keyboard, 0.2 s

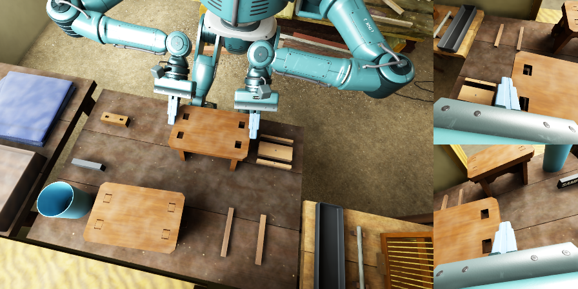R -116 570 326, -13 65 -75, -97 7 24, 0. L 119 547 273, 1 73 -68, -97 16 17, 0. Base. Camera 1397, 3 92 40, 100 -3 0

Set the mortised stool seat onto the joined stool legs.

R> a1 f2 w1 j1 L> f7 j1
